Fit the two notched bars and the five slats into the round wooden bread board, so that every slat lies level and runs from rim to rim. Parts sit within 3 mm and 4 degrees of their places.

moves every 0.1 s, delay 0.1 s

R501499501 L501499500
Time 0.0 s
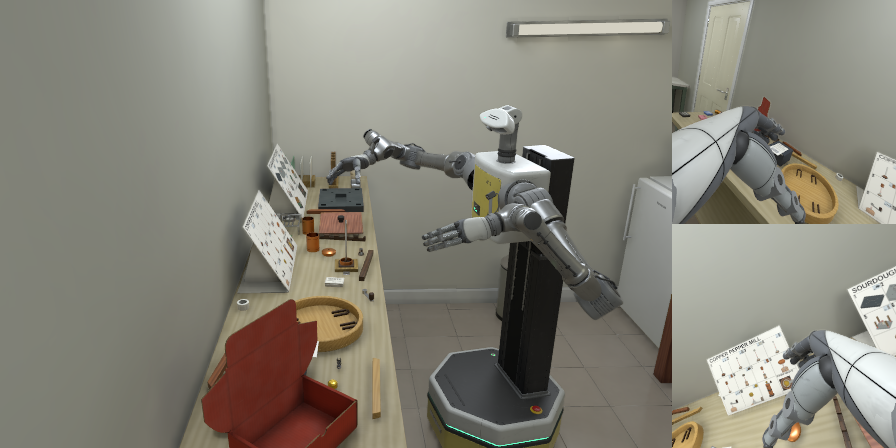C522 R507664786469550419407502537104t509490633i525612635m507613635r489613631e588669887 L573658621422550536554528579104t509510633i525388635m506387635r489387631e688699604

Ri499500500m500498500
Ri497500500m499479498r500489501
Ri494500500m498453484r499455493
Ri493500499m500442458r499437468
Rm501458454r500447443
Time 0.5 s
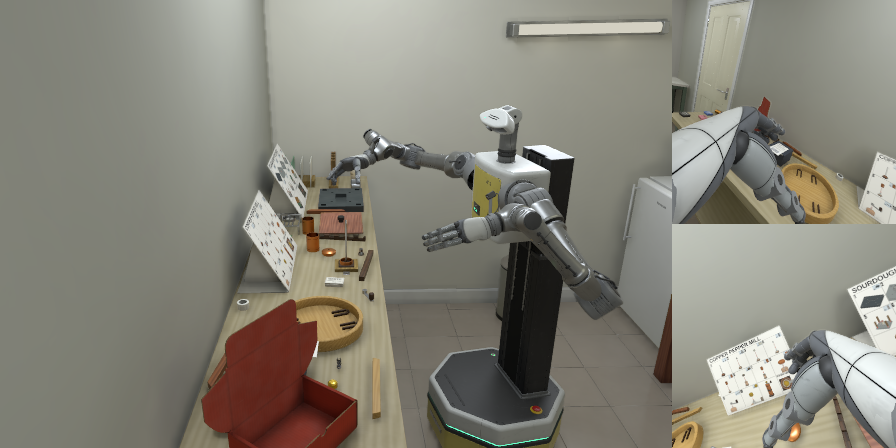C522 R507664786469550419407502537088t509490633i520612635m505576626r488582629e588669887 L573658620422550536554528579104t509510633i525388635m506387635r489387631e688699604

Rm502482467r501475449
Rr501494476
Rm500499493r501499493
Rm500500495r501501497
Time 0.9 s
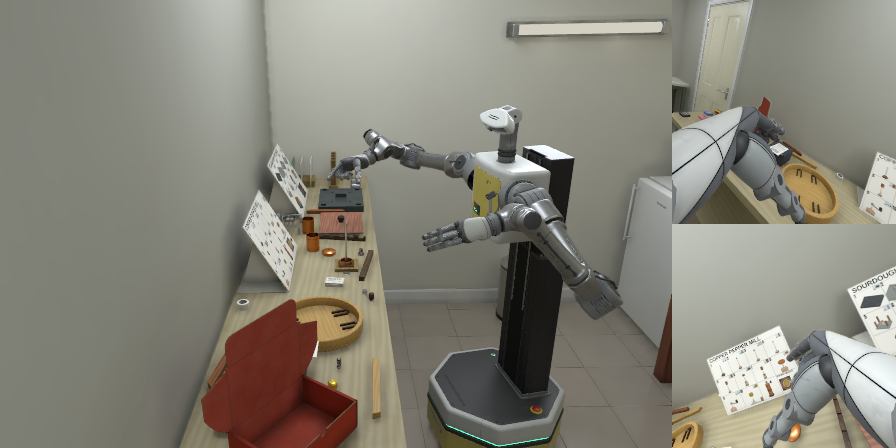C522 R507664786469550419407502537073t509490633i517612634m507547585r489542574e588669887 L573658620422550536554528579104t509510633i525388635m506387635r489387631e688699604

hold
Rt500503501i499495502
R499502507502502499500t501506501i499490502
R496505515504506498500t502509500i500487501
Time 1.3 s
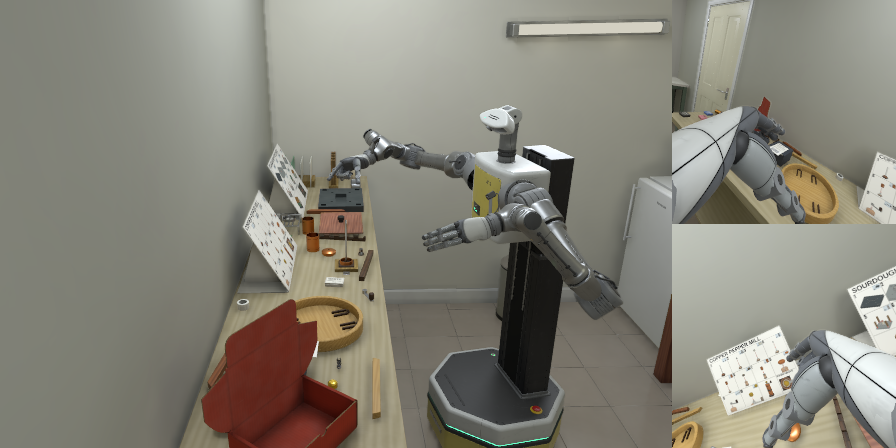C522 R506664787469551420407503538068t509493634i516608636m507547580r490544571e588669887 L573658620422550536554528579104t509510633i525388635m506387635r489387631e688699604

R493508524507509497500t502510500i500488500
R491511530509512496500t501510500i500491500
R489513535511514495500t502510500i500492500
R488514538511515494500t502510500i500490500
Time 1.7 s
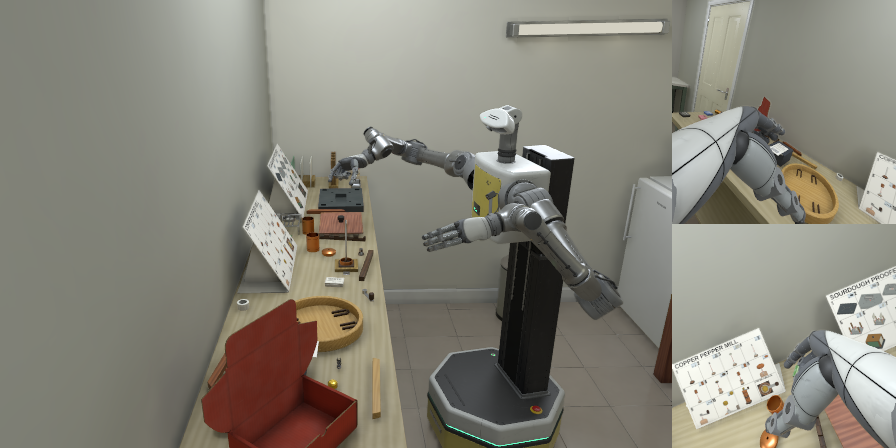C522 R502669800460562432415502552048t511505634i516593636m507547580r490544571e591663889 L573658621422550536554528579104t509510633i525388635m506387635r489387631e688699604

R487515539511515493500t502510500i500490500
R486516539511515492500t502510500i500490500
R486516538511515492500t502510500i500490500 L501499501
R486516538510515491500t501509500i500494499
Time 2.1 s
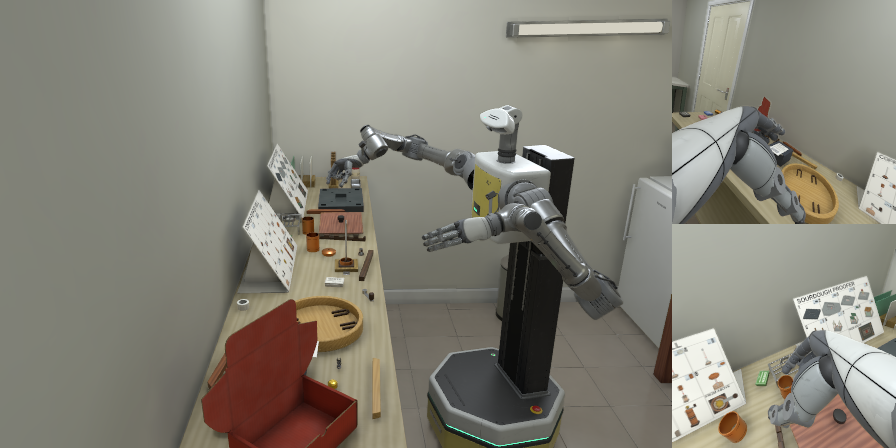C522 R496677817455576452428502570030t513518634i516581636m507547580r490544571e590658889 L573658621422550536554528579104t509510633i525388635m506387635r489387631e688699604

R486517538509516491500t501507500i500494499
R486517538509516490500t501503500i500498500
R485518538509515490500t500504499i501490499m500500499r500500499
R485519538508515489500t500499500i500501500m500501500r499500500
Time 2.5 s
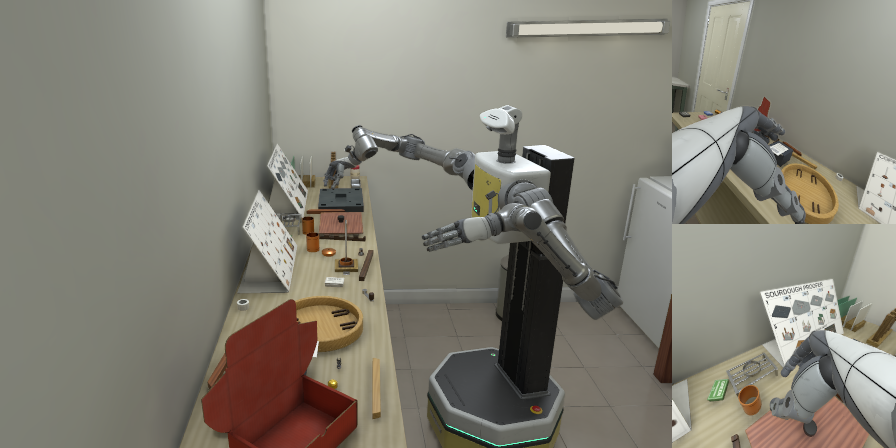C522 R490685834459587472446502584020t514525634i517575635m507547580r490544571e586658886 L573658621422550536554528579104t509510633i525388635m506387635r489387631e688699604

R485520538507515489500t500501500i499499500
R484520538507515489500t500504500i500497500e482510488
R484521539506516488500t501519496i502480495m500500497r500500498e479511484
R484523539505516488500t500500501i500500501m500499500r501500500
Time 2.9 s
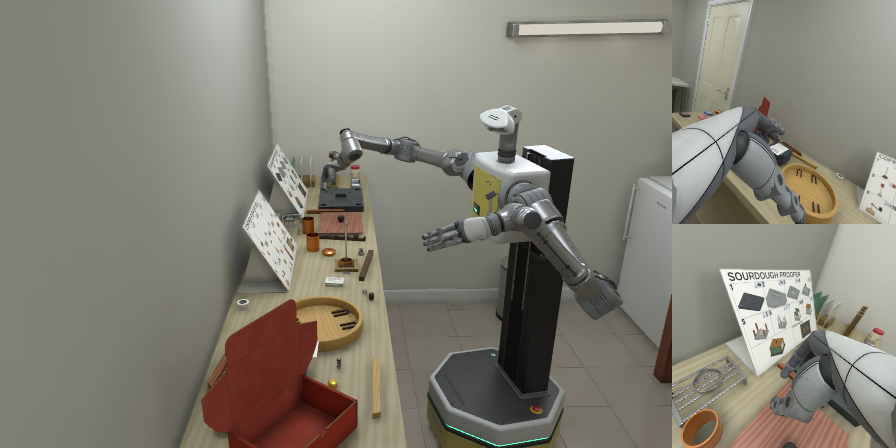C522 R484693849468594486463501593016t515527634i517572635m507548580r489544571e581660883 L573658621422550536554528579104t509510633i525388635m506387635r489387631e688699604

R484525539505515488500t499497501i499506501
R484527538504515488500m500500502r500500501
R483529538504515488500e475503477
R483531537503514488500e472498473
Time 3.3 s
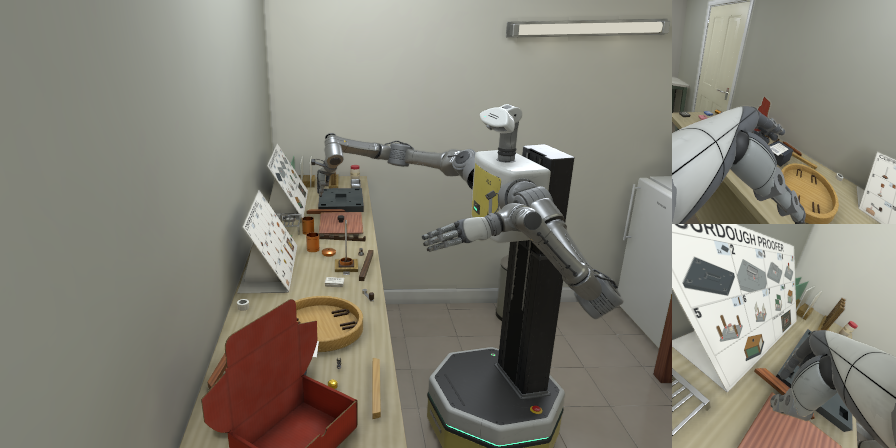C522 R477706868487599497488501599016t515528634i516573635m507547580r489544571e570663874 L573658621422550536554528579104t509510633i525388635m506387635r489387631e688699605

R486531533502512490500e474499473
R489529527502510493500e476502473
R493527518502507495500e483508477
R497522509501504497500
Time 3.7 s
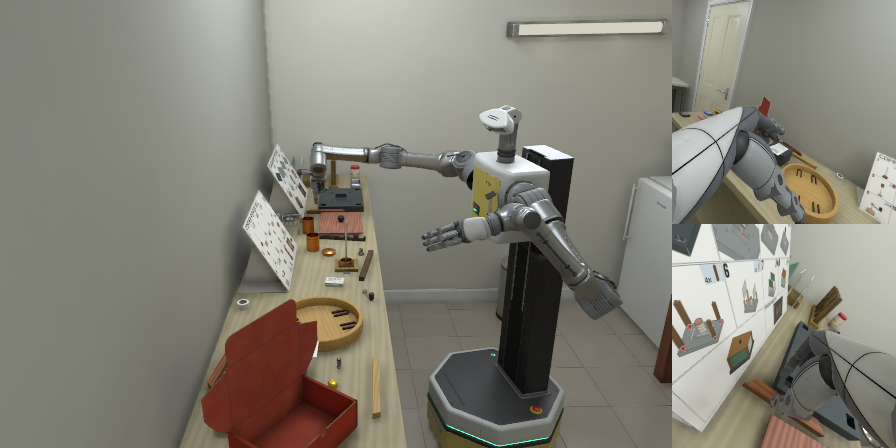C522 R473719880499600500503500600016t515528634i516573635m507547581r489544571e560664864 L572658621422551536554528579104t509510633i525388635m506387635r489387631e688699604

R499515503
hold
R501500500
hold
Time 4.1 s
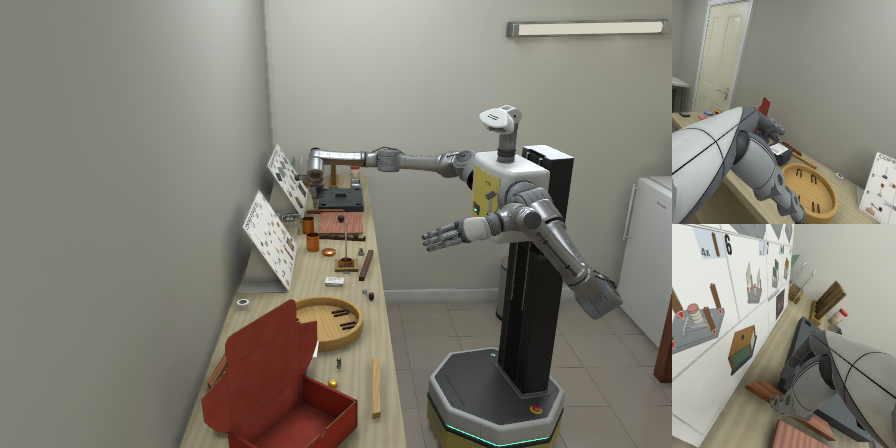C522 R472723881500600500504500600016t515528634i516573635m507547581r489544571e559666862 L573658621422550536554528579104t509510633i525388635m506387635r489387631e688699605

hold
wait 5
R502498500
hold
hold
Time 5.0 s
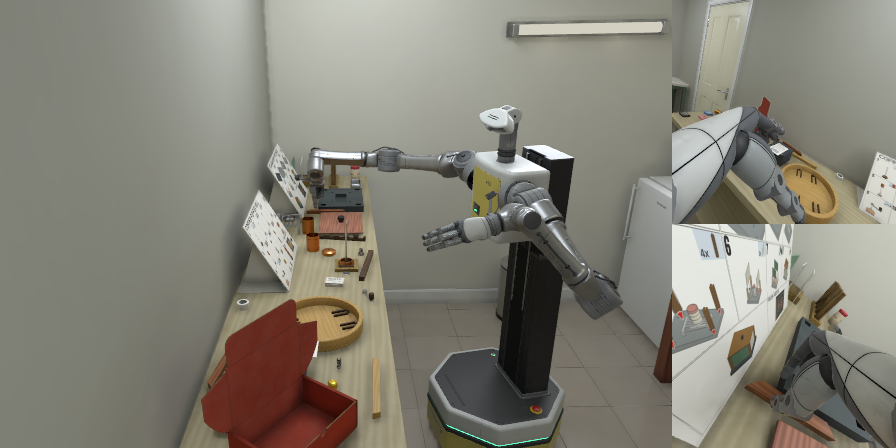C522 R473723881500600500504500600016t515528634i516573635m507547581r489544571e559666862 L573658621422550536554528579104t509510633i525388635m506387635r489387631e688699605

hold
R501505498
R500510497
R500513498
R501512499
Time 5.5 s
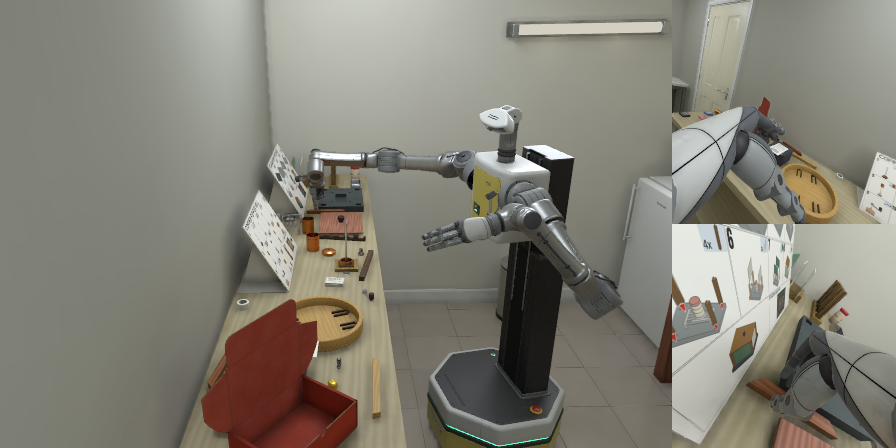C522 R472726880500600500504500600016t515528634i516573635m507547581r489544571e559667861 L573658621422550536554528579104t509510633i525388635m506387635r489387631e688699605

R502510500
R501507500
R501504500
hold
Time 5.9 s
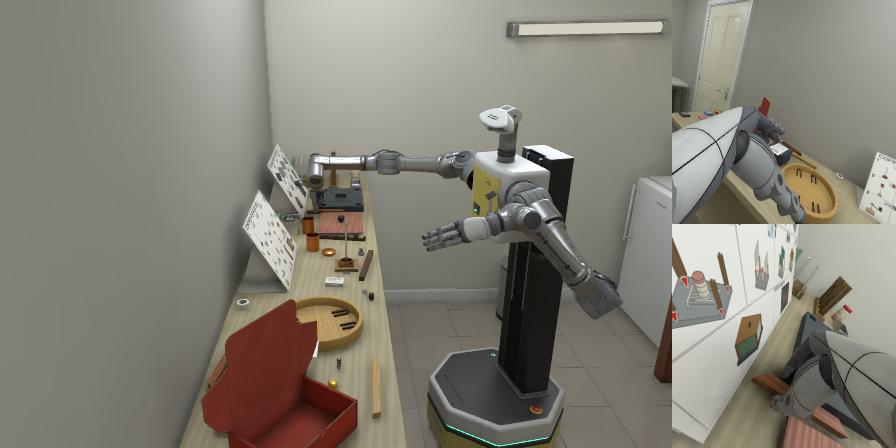C522 R472730880500600500504500600016t515528634i516573635m507547581r489544571e559669861 L573658621422550536554528579104t509510633i525388635m506387635r489387631e688699605

hold
hold
Rt501504500i500497500
Rt501506500i500496500
Ri500496500
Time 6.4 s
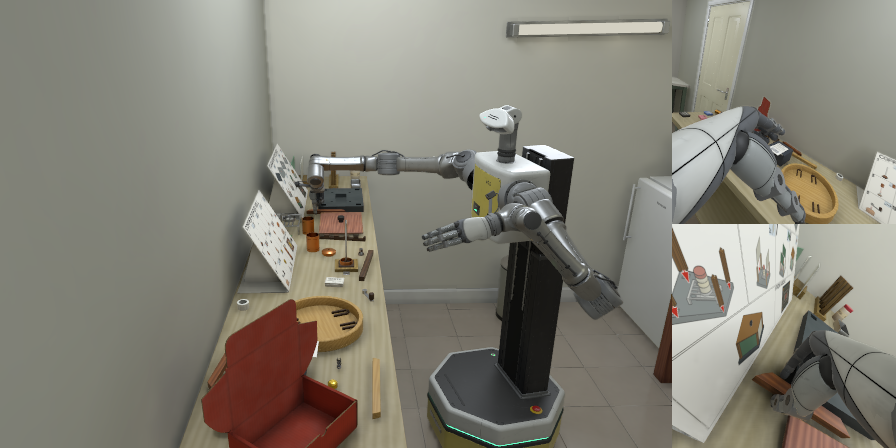C522 R472730880500600500504500600014t515529634i516572635m507547580r489544571e559669861 L573658621422550536554528579104t509510633i525388635m506387635r489387631e688699605

Rt501504500i500496500
Rt500504500i500496500
Ri500495500
Rt500505498i500495498m500500499
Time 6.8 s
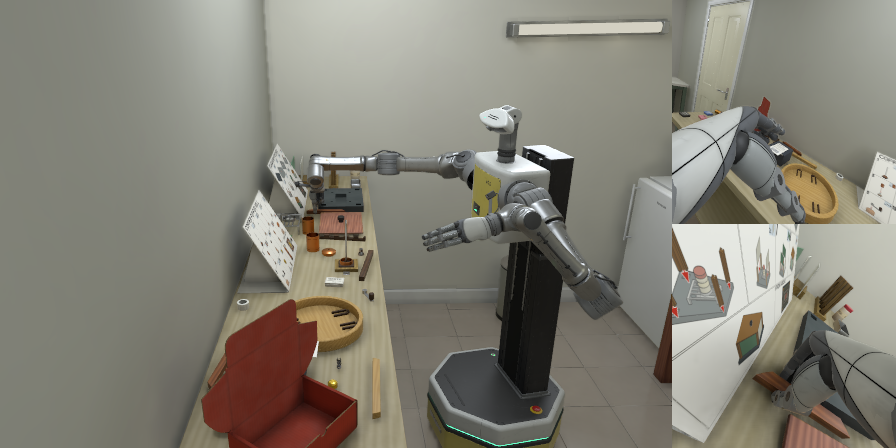C522 R472730880500600500504500600007t516534634i517568636m507547580r489544571e559669861 L573658621422550536554528579104t509510633i525388635m506387635r489387631e688699605

Rt501515495i502485495m500500497r500500497
Rt502525490i504476490m500500496
Rt503526490i505475490r500500497
R501496500t503527489i505475489m500500497r500500497
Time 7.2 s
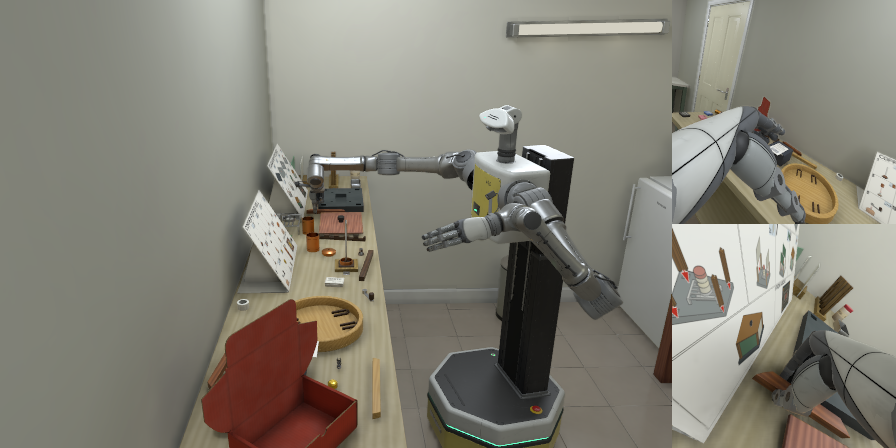C522 R472730880500600500504500600005t516536634i518566635m507547577r489544568e559669861 L572658621422550536554528579104t509510633i525388635m506387635r489387631e688699605

R501491500t502527490i503475489m500500497r500500497
R501486501t503527489i495475488m500500497r500500497
R501483501t504528489m500500497r500501497
R501486501t506529488m500500497r500501497
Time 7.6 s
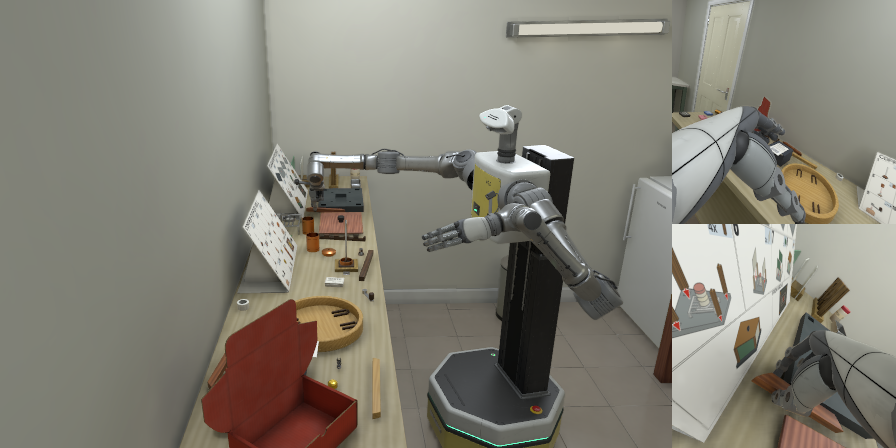C522 R472727880500600500505500600005t516535634i523565635m507547574r489544565e559668861 L572658621422550536554528579104t509510633i525388635m506387635r489387631e688699605

R502492500i504477491m500500497r500501497
hold
R501499500i503476490m500500497r500501498
Rt506526490i497474488m500501497
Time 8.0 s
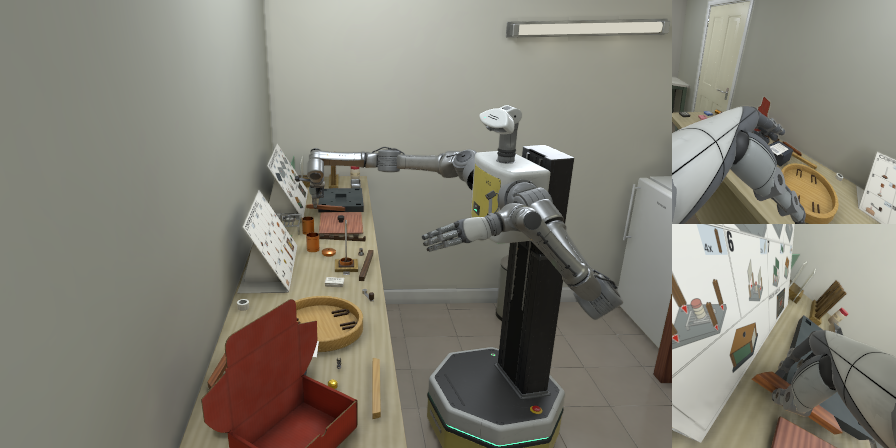C522 R473724880500600500504500600004t516536633i526566636m507547570r489545561e559666862 L573658621422550536554528579104t509510633i525388635m506387635r489387631e688699605

R501495500
R501486499t507526490i500475489r500501499
R502479498t507526490i504477491
R503476496t507526490
